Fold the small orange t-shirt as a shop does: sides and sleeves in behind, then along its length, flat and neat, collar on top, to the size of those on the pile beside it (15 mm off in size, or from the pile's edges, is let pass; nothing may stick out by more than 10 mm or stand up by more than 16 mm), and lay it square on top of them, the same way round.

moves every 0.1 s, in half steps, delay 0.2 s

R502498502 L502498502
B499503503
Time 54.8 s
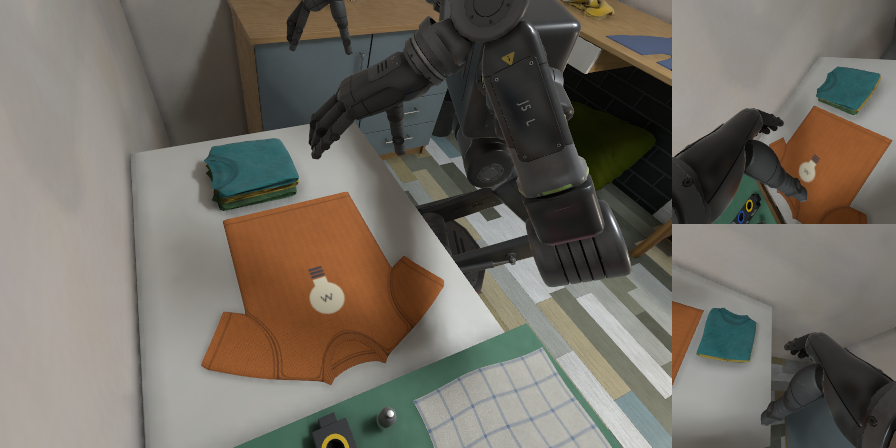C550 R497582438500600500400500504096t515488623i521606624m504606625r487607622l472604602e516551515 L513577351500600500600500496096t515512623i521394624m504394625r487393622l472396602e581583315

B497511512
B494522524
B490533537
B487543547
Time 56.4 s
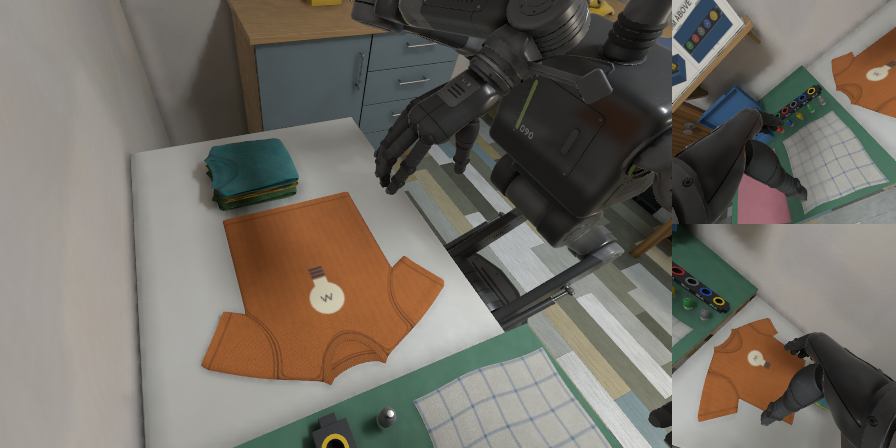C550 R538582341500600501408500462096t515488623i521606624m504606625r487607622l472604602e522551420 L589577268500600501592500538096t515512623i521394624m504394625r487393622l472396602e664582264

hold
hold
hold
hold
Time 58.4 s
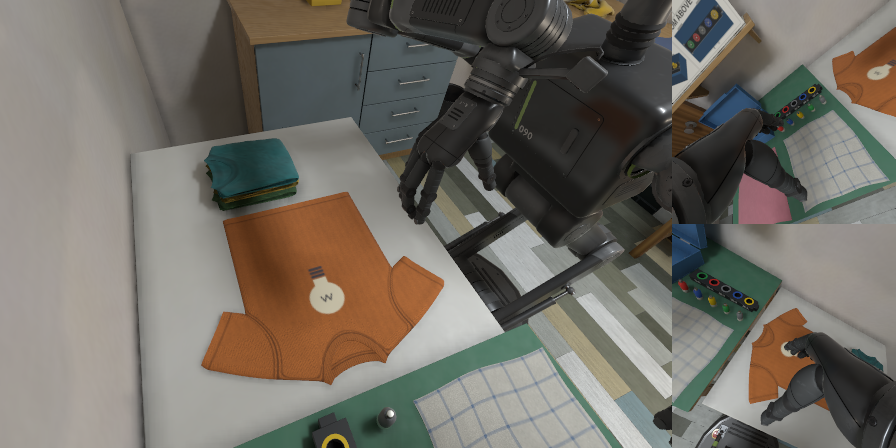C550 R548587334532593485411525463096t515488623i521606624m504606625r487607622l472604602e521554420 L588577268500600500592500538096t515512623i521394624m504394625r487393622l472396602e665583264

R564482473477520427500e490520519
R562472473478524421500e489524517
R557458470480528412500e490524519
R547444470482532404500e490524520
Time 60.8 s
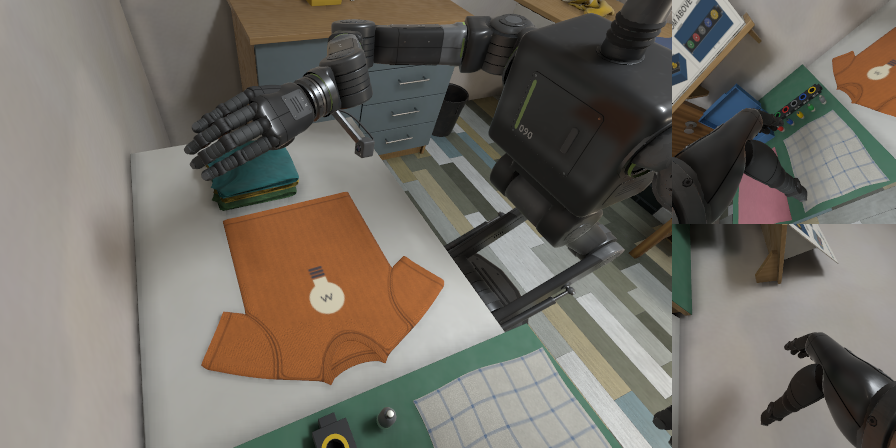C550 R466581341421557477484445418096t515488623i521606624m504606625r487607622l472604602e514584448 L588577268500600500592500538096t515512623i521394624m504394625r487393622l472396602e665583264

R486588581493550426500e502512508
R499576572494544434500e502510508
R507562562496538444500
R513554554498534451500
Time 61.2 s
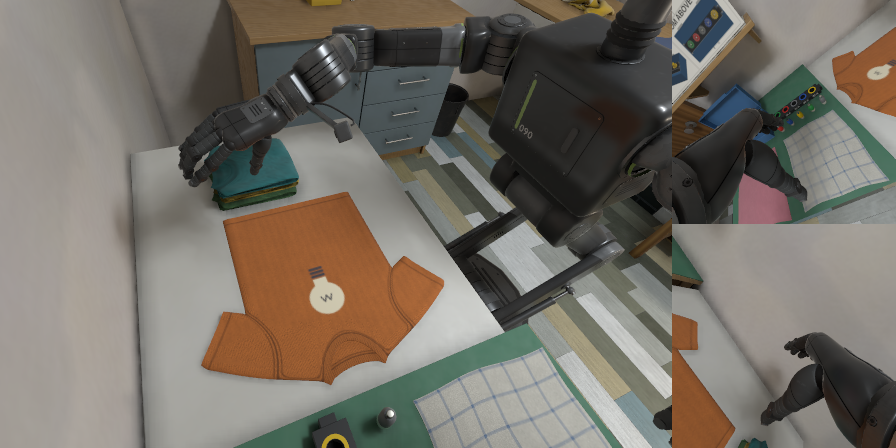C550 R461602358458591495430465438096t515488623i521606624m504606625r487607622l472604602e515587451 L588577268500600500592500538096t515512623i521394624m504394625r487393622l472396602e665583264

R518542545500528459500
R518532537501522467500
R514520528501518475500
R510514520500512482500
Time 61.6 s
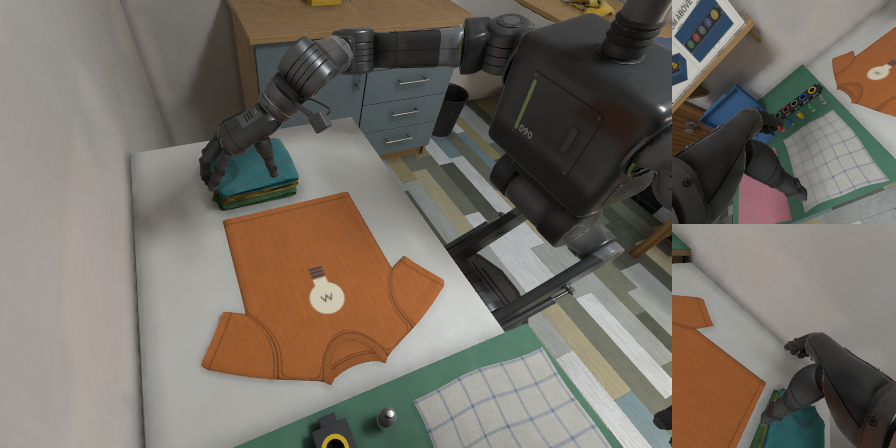C550 R465613368489599499411490456096t515488623i521606624m504606625r487607622l472604602e515589453 L588577268500600500592500538096t515512623i521394624m504394625r487393622l472396602e665583264

R506506511500506490500
hold
hold
hold
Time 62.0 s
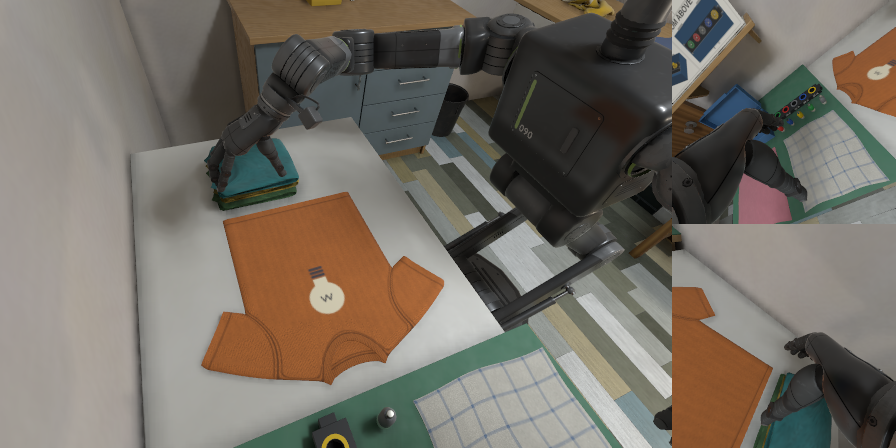C550 R467616372500600500407500462096t515488623i521606624m504606625r487607622l472604602e516590453 L588577268500600500592500538096t515512623i521394624m504394625r487393622l472396602e665583264

hold
R501496504
hold
R501496506
R501496504
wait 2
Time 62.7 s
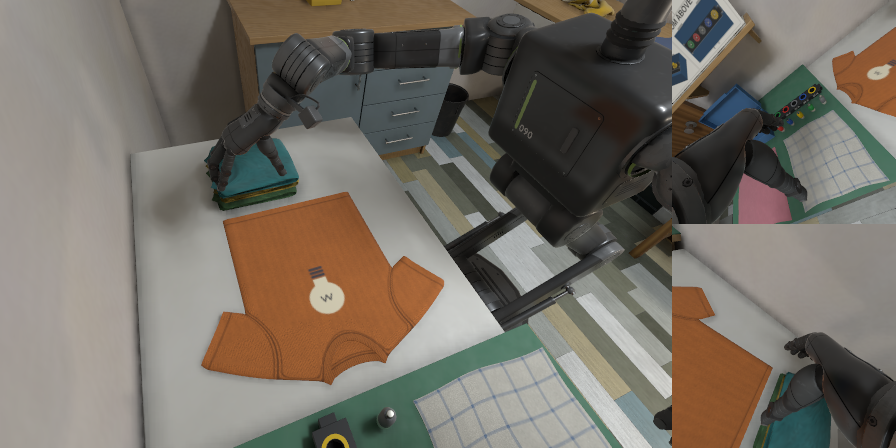C550 R467616372500600500407500462096t515488623i521606624m504606625r487607622l472604602e516590453 L588577268500600500592500538096t515512623i521394624m504394625r487393622l472396602e665583264

hold
L500500502
L496502499502498502500
L491508494507496503500
L483514489511494504500e489520498
L477522486513494503500e483528497
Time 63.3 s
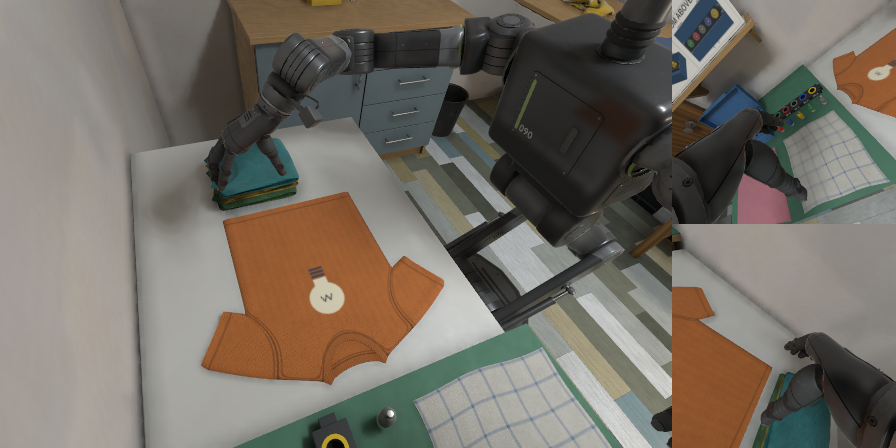C550 R467616372500600500407500462096t515488623i521606624m504606625r487607622l472604602e516590453 L588578268500600501592500539096t515512623i521394624m504394625r487393622l472396602e665583264

L470526484513494505500e475534497
L464532485515492505500e477536499
L456538487518492507500e469542498
L444544487520492506500e459542498
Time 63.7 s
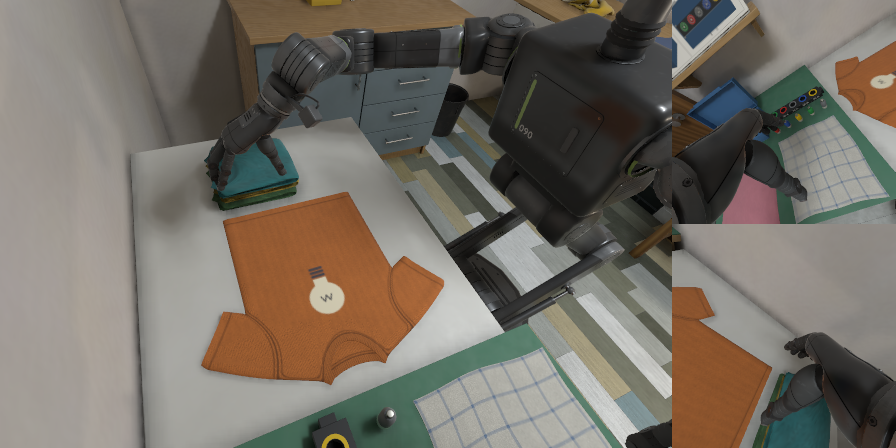C550 R467615372500600500407500462096t515488623i521606624m504606625r487607622l472604602e516589453 L582583265497599510590498543096t515512623i521394624m504394625r487393622l472396602e662588264

L435548491519492504500e455546499
L424552497519494502500e445540499
L418552507517496503500e437538501
L407554515515498501500e429536502
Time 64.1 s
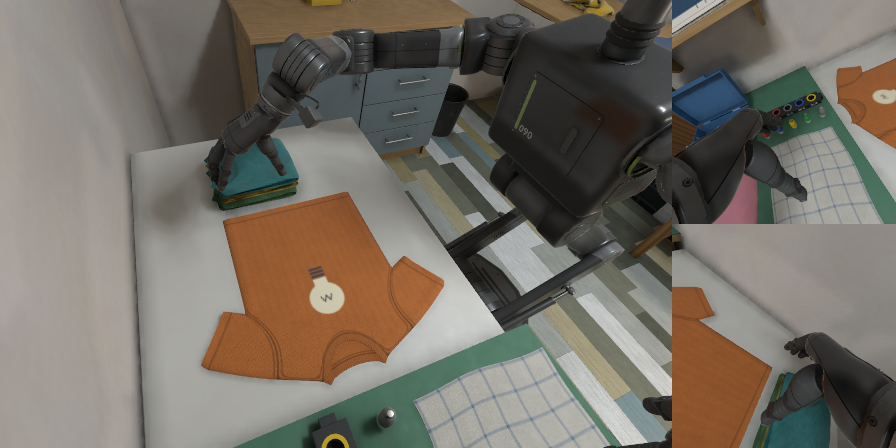C550 R467615372500600500407500462096t515488623i521606624m504606625r487607622l472604602e516590453 L571592263493597524588495547096t515512623i521394624m504394625r487393622l472396602e655596263

L399552525513500501500e423528504
L395550536508500498500e417522505
L391548545504502497500e414514508
L392540551500504498500e412504510
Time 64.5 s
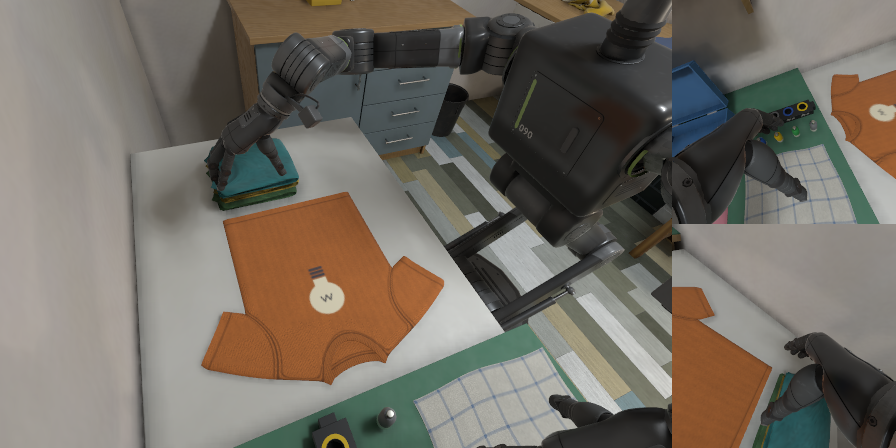C550 R467616372500600500407500462096t515488623i521606624m504606625r487607622l472604602e516589453 L552603266493594534588489547096t515512623i521394624m504394625r487393622l472396602e641602264

L393534557496506499500e413496512
L396530562491506498500e411490514
L403524565487506497500e413482516
L411518563483506497500e418476519
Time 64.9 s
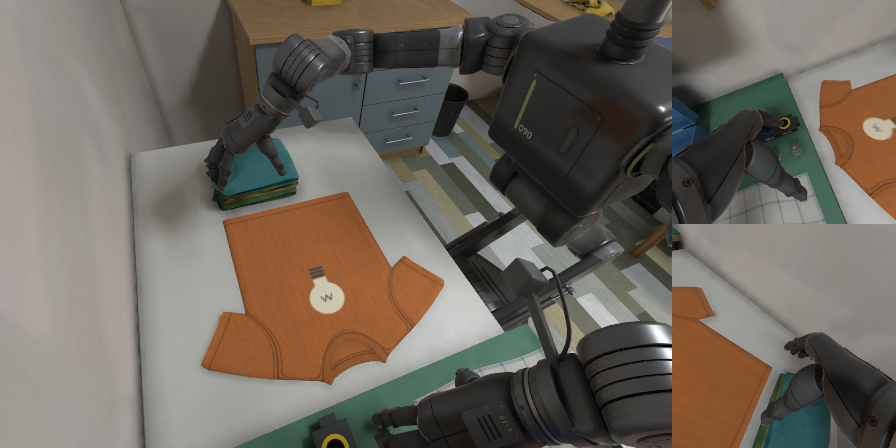C550 R467616372500600500407500462096t515488623i521606624m504606625r487607622l472604602e516590453 L530612276497594533589487544096t515512623i521394624m504394625r487393622l472396602e623604266

L418512560482506500500e424470520
L427506554480506500500e431468520
L436504548478506501500e437466521
L445502540478506501500e445466522
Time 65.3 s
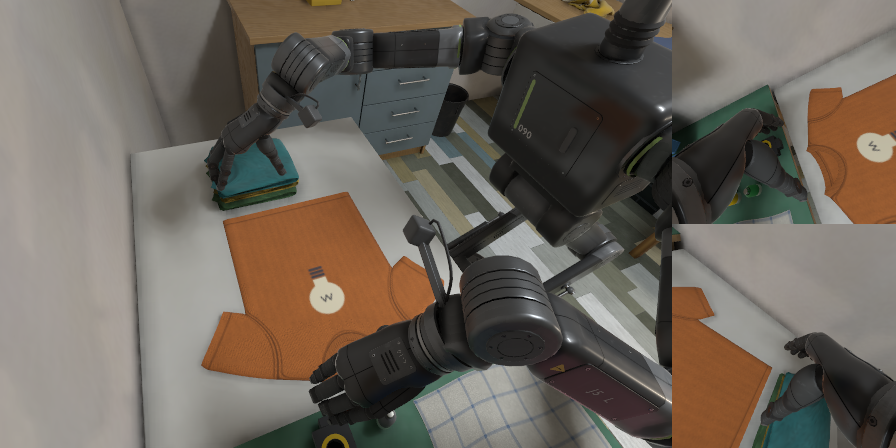C550 R467615372500600500407500462096t515488623i521606624m504606625r487607622l472604602e516589454 L513616288501597523591490541096t515512623i521394624m504394625r487393622l472396602e607599269

L452498534480504502500e453468520
L461496528482504502500e461472518
L470496521484504503500e468476515
L479494515486502503500e476480511
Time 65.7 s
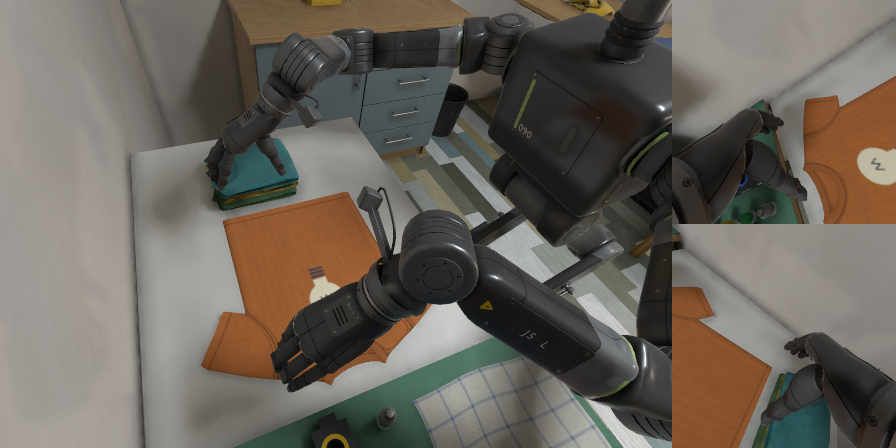C550 R467616372500600500407500462096t515488623i521606624m504606625r487607622l472604602e516589454 L502616295501600509592496539096t515512623i521394624m504394625r487393622l472396602e596592274

L488496509490500502500e484488510
L493496507e489492506
L499496504e495496503
hold
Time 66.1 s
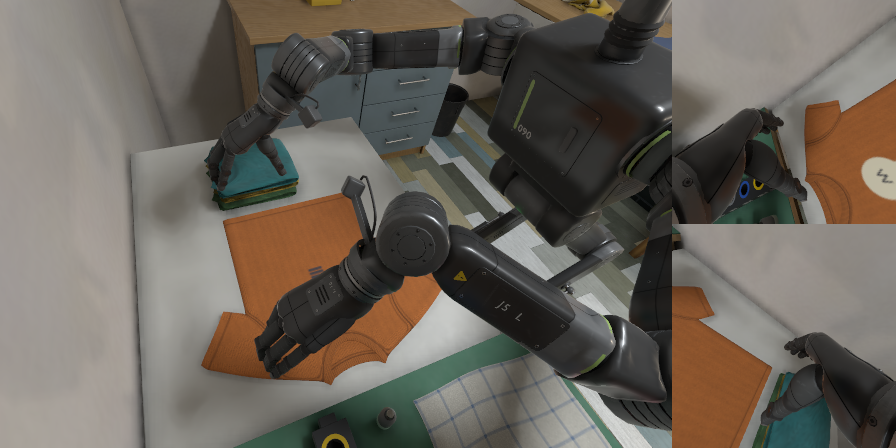C550 R467616372500600500407500462096t515488623i521606624m504606625r487607622l472604602e516590454 L497616297500600500592500538096t515512623i521394624m504394625r487393622l472396602e591588276

hold
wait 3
L504496501
hold
L502496502
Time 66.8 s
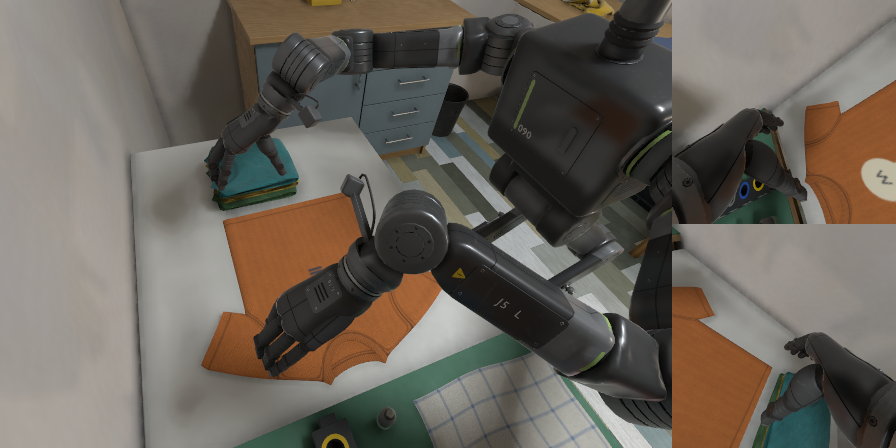C550 R467616372500600500407500462096t515488623i521606624m504606625r487607622l472604602e516590454 L497616298500600500592500538096t515512623i521394624m504394625r487393622l472396602e591588276

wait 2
R502500502t500501500i500499500m500499500r500499500l500499500 L502498502t500499500i500501500m500501500r500501500l500501500
R502502502t500506501i500494501m500493500r500493500l500495503 L502500502t500494501i500506501m500507500r500507500l500505503
R502506500t500511501i500489501m500488500r500488500l500492504 L502506502t500489501i500511501m500512500r500512500l500508504
R500510500t500515501i500486501m500488500r500488500 L500510502t500485501i500514501m500512500r500512500
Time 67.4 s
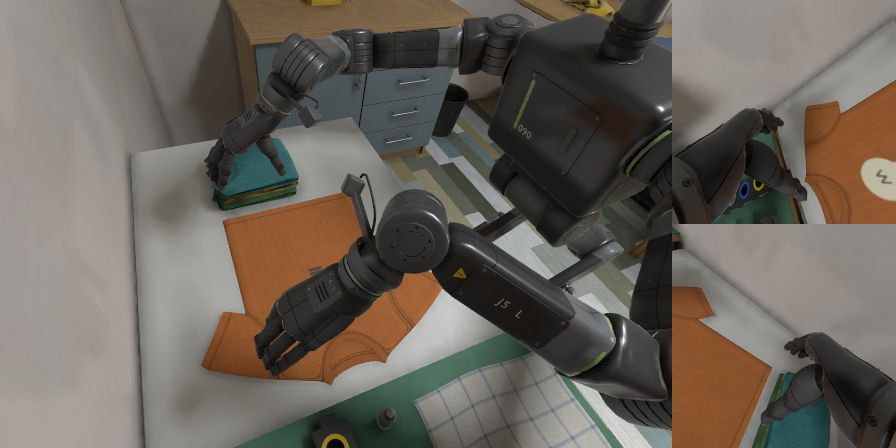C550 R467616372500600500407500462096t515488623i521605624m504606625r487607622l472604602e516590454 L497616298500600500593500538096t515512623i521395624m504394625r487393622l472396602e591588276

R500516500t500513500i500488500m500488500r500488500l501493503 L500516502t500487500i500512500m500512500r500512500l501507503
R500518500t500512500i500489500m500488500r500488500l501493503 L500518502t500488500i500511500m500512500r500512500l501507503
R502522500t500513500i500489500m500488500r500488500l500489503e500502500 L500524502t500487500i500511500m500512500r500512500l500511502
R502526500t500513500i500488500m500488500r500488500l500486501e502506500 L500526500t500487500i500512500m500512500r500512500l500514501
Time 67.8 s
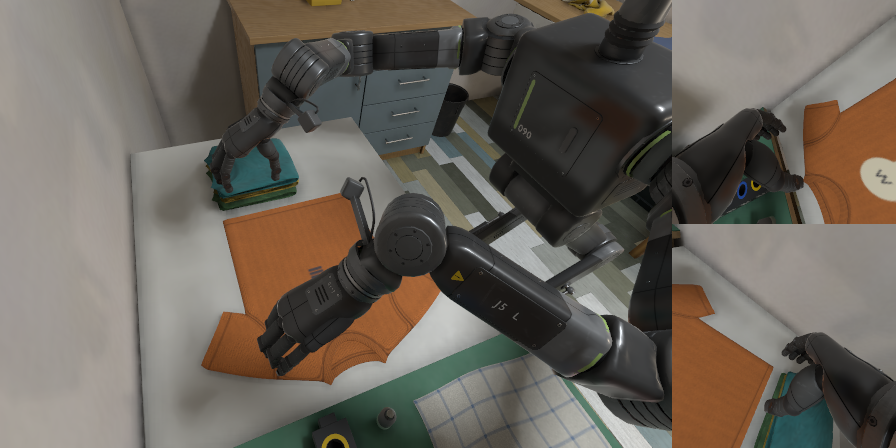C550 R467618372500600500407500462072t515504624i521590626m504592625r488592622l472595607e516591454 L497618298500600500592500538072t515496624i521410626m504408625r488408622l472405607e591589276

R502528500t500506500i500493500l500491500 L500528502t500494500i500507500l500509500
R502530498t500508499i500496499m500498499r500495500l500493499 L498530502t500493499i500504499m500502499r500506500l500507500
R500532498t500499500i500498500m500498500l500499500 L498534502t500501500i500502500m500502500r500502500l500503500
R500534498t500502500i500497500m500496500r500497500l500496500 L498534502t500498500i500503500m500504500r500503500l500504500
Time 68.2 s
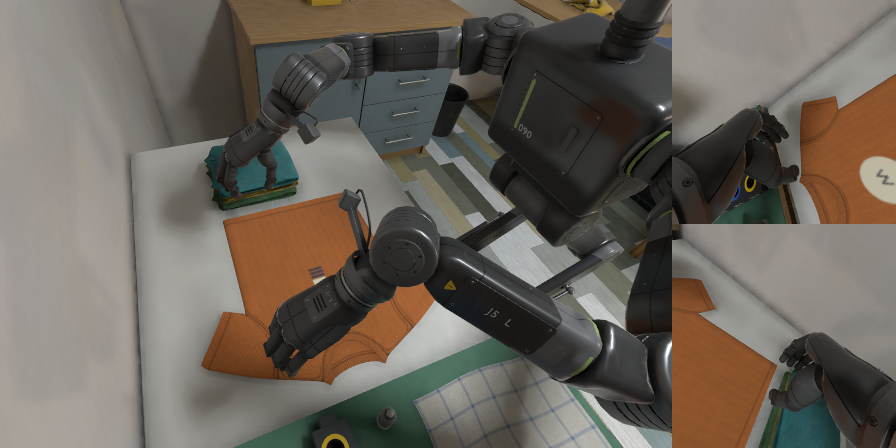C550 R467623372500600500407500462044t515518624i521576626m504577625r488577622l473580609e516592454 L497623298500600500593500538044t515482624i521424626m504423625r488423622l473420609e591591276

R502534500t500508499i500495500m500497500 L498534502t500492499i500505500m500503500
R502534500t502524494i500487497m500494498 L500534502t502476494i500513497m500506498l500502500
R500532500t500501500i500499500m500499500 L500532502t500499500i500501500m500501500
R500532498t499492502i500504501 L500532502t499507502i500496501
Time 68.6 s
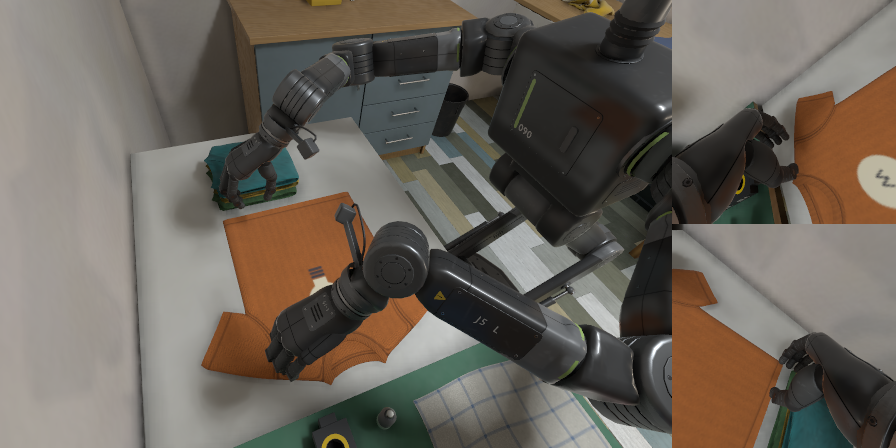C550 R467630371500600500407500462037t515521624i521573625m504574625r488574622l472576609e517596454 L496631298500600500593500538037t515479624i521427625m504426625r488426622l472424609e592595277

R500530498 L498530502
R502528500 L498526502
R502524500 L500524502t500502500
R502520500 L500520502
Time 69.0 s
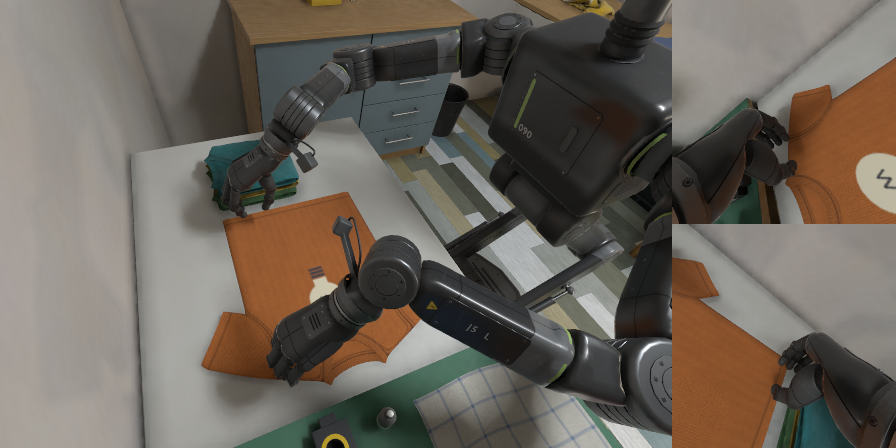C550 R466637371500600500407500462035t515523624i521572625m504572625r488573622l472575609e518599454 L496637299500600500592500538034t515477624i521428625m504428625r488427622l472425609e592598278

R500518500 L500516502
R500512500 L500514502
R500508500 L500508500
R502504500 L500504502
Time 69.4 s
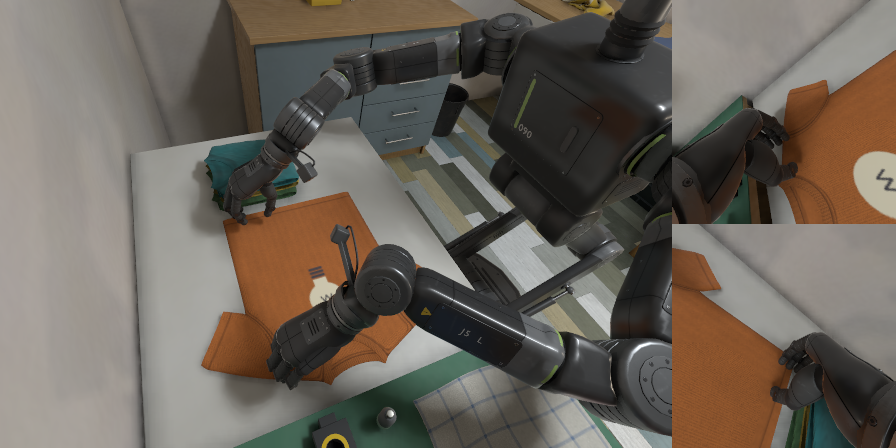C550 R466642370500600500407500462036t514521625i521572626m504573625r488573622l472575609e519602454 L495642299500600500593500538036t515479624i521428626m504428625r488427622l472425609e592600279

hold
L502498502
hold
hold
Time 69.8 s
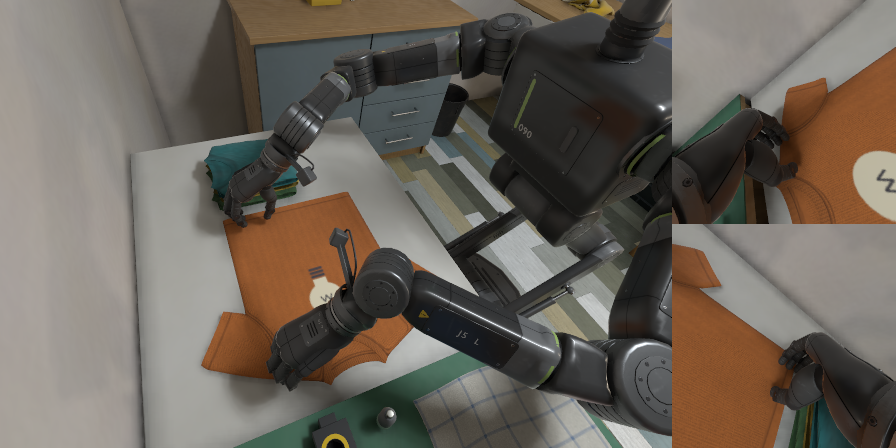C550 R466644370500600500407500462036t514521625i521572626m504573625r488573622l472575609e519602454 L495644299500600500593500538036t515479624i521428626m504428625r488427622l472425609e592601279

hold
hold
R502498500
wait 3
R502498502 L502500500
R502500502
R502504502500500502500 L502504502
R502506502 L500506502498500502500
R502510502 L500510502
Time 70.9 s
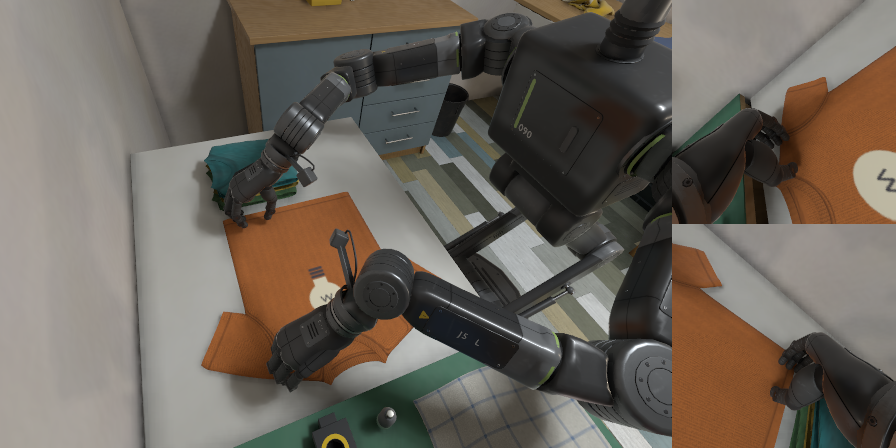C550 R466644370500600500407500462036t514521625i521572626m504573625r488573622l472575609e519602454 L495644299500600500592500538036t515479624i521428626m504428625r488427622l472425609e592601279

R502510502498500502500 L502510502
R502510502 L502510502498500502500
R502508502498500502500e498500502 L502508502
L502506500e500498498
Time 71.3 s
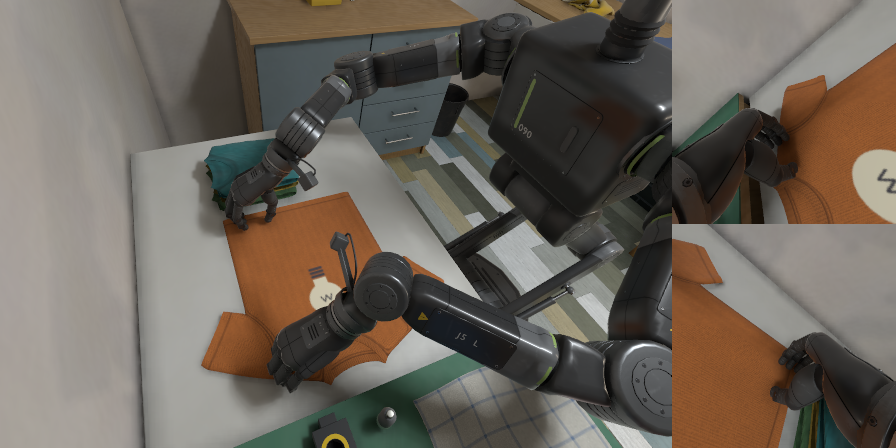C550 R466646370499600499407499462036t514521625i521572626m504573625r488573622l472575609e519604454 L495646299499600500592501538036t515479624i521428626m504428625r488427622l472425609e593602279

R502502500500500502500
Rt501500500
hold
hold
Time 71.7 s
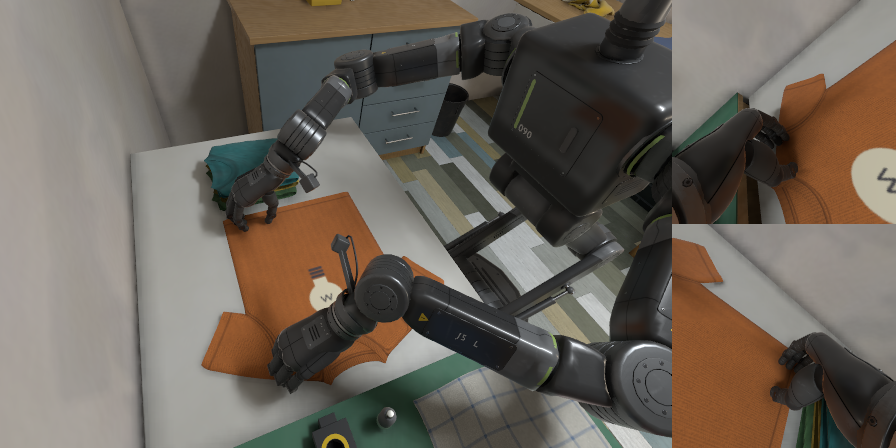C550 R466647370498600499407497462036t514521625i521572626m504573625r488573622l472575609e519603454 L495647299498600499593502538036t515479624i521428626m504428625r488427622l472425609e593602279

R500504502t501502500i500498500m500498500r500498500l500498500 L500502500t500498500i500502500m500502500r500502500l500502500
Rt501509498i500495499r500494500l500494500 Lt501491499i500505499r500506500l500506500
Rt502521495i500489498m500495499l500494500 Lt502478495i500512498m500505499
Rt503532489i499484496m500492498r500495500l500495500 L502504502t503467488i499517495m500508497r500505500l500505500
Rt503527490i499485496m500492498r500497500l500497500 Lt503473489i499515495m500509497r500504500l500504500
R502500502t501512496i500492498r500496500l500496500 L502498502t501491497i500507498m500506499r500505500l500505500
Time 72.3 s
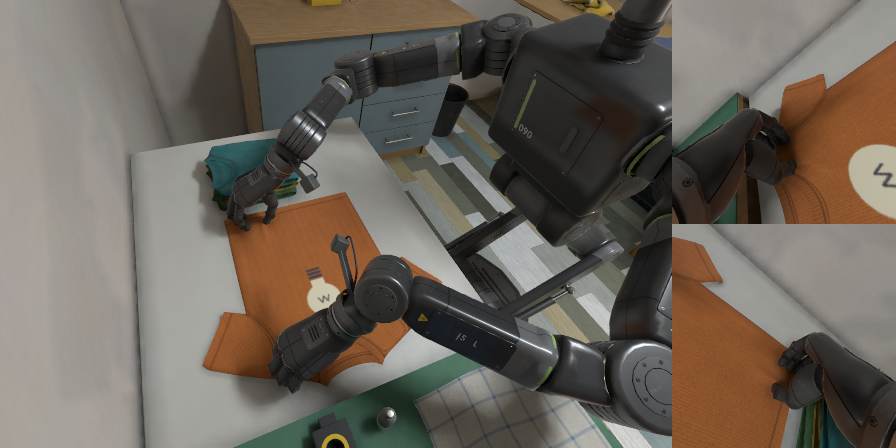C550 R466647370498600499407498462024t515530623i521567625m504570625r488568622l472570609e519604454 L495648299498600499592502538023t516470623i521433625m504430625r488432622l472430609e593602279

Rt500499501i500495499m500498500r500495500l500495500 Lt500501502i500503500m500501501
Rt500495503i500497500m500500501r500495500l500495500 Lt499505503i500502501r500504500l500504500
Rt500494503 Lt499505502m500500501
Rt499493503i500500501m500501501r499500500l501500500 Lt499507502i500499500m500499501r500501500l501500500
